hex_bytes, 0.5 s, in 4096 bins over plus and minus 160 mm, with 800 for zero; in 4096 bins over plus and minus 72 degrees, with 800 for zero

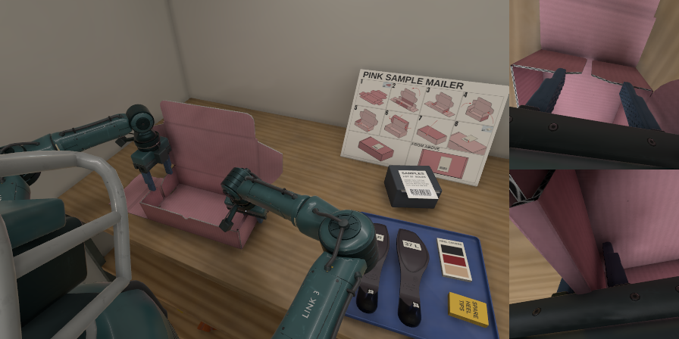R -42 678 591, 14 94 32, -92 0 39, 24. L -327 607 702, 0 100 -2, 42 2 91, 71. Base. Camera 695, -4 64 76, 100 6 0

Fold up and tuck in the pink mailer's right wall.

7D67DE7A58017FE807E467FC7FF70B80080080058C7FF803802
